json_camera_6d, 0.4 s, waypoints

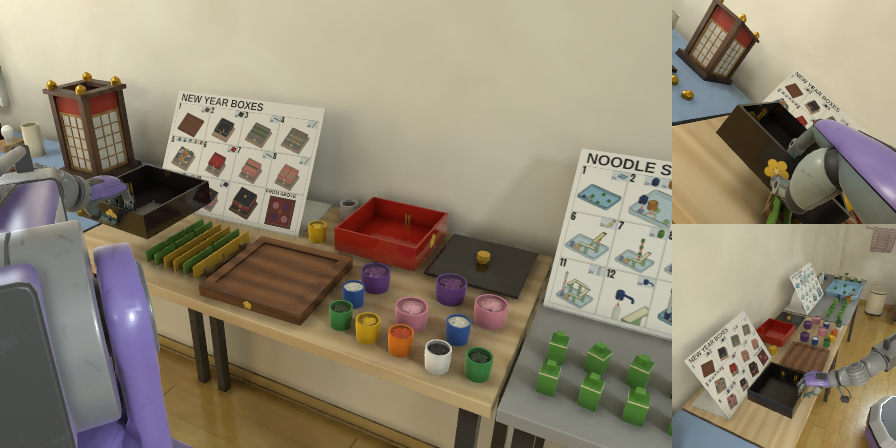R -450 -15 1154, 12 65 75, 29 -75 60, 2, tips 16 39 121, 21 60 122, 3 54 122, -12 54 119, -27 56 107. Base. Camera 619, 0 -89 -45
{"arm": {"position": [-0.450, -0.015, 1.154], "rotation": [-0.950, -0.143, 0.277, 0.287, -0.746, 0.600], "gripper": 0.002, "thumb": [0.016, 0.039, 0.121], "index": [0.021, 0.060, 0.122], "middle": [0.003, 0.054, 0.122], "ring": [-0.012, 0.054, 0.119], "little": [-0.027, 0.056, 0.107]}, "base": [0.000, 0.000, 0.000]}

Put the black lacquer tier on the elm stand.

{"arm": {"position": [-0.374, 0.000, 1.116], "rotation": [-0.951, -0.144, 0.275, 0.283, -0.764, 0.580], "gripper": 0.000, "thumb": [0.017, 0.058, 0.113], "index": [0.020, 0.053, 0.120], "middle": [0.004, 0.049, 0.120], "ring": [-0.012, 0.053, 0.119], "little": [-0.028, 0.055, 0.107]}, "base": [0.000, 0.000, 0.000]}
